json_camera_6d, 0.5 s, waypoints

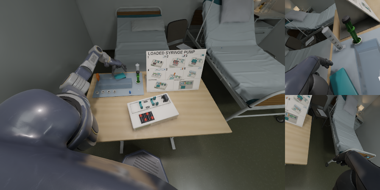R 557 164 295, 0 59 81, 44 -73 53, 96, tips 15 -12 123, 21 106 124, 4 106 125, -13 107 122, -28 104 102. L -197 -189 841, 0 59 81, -87 40 -29, 96, tips 15 12 123, 24 -106 124, 6 -107 125, -10 -40 66, -21 -39 60. Base. Head 26 54. Camera 1495, 0 -59 -81
{"right": {"position": [0.557, 0.164, 0.295], "rotation": [-0.897, -0.358, 0.259, 0.442, -0.726, 0.527], "gripper": 0.096, "thumb": [0.015, -0.012, 0.123], "index": [0.021, 0.106, 0.124], "middle": [0.004, 0.106, 0.125], "ring": [-0.013, 0.107, 0.122], "little": [-0.028, 0.104, 0.102]}, "left": {"position": [-0.197, -0.189, 0.841], "rotation": [0.497, 0.701, -0.511, -0.868, 0.403, -0.291], "gripper": 0.096, "thumb": [0.015, 0.012, 0.123], "index": [0.024, -0.106, 0.124], "middle": [0.006, -0.107, 0.125], "ring": [-0.010, -0.040, 0.066], "little": [-0.021, -0.039, 0.060]}, "base": [0.000, 0.000, 0.000], "head": [0.458, 0.944]}

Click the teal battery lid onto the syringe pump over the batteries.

{"right": {"position": [0.557, 0.164, 0.296], "rotation": [-0.897, -0.359, 0.258, 0.442, -0.726, 0.527], "gripper": 0.096, "thumb": [0.015, -0.012, 0.123], "index": [0.021, 0.106, 0.124], "middle": [0.004, 0.106, 0.125], "ring": [-0.013, 0.107, 0.122], "little": [-0.028, 0.104, 0.102]}, "left": {"position": [-0.198, -0.166, 0.872], "rotation": [0.505, 0.701, -0.503, -0.863, 0.411, -0.292], "gripper": 0.096, "thumb": [0.015, 0.012, 0.123], "index": [0.024, -0.106, 0.125], "middle": [0.006, -0.107, 0.126], "ring": [-0.010, -0.040, 0.066], "little": [-0.021, -0.039, 0.060]}, "base": [0.000, 0.000, 0.000], "head": [0.458, 0.944]}
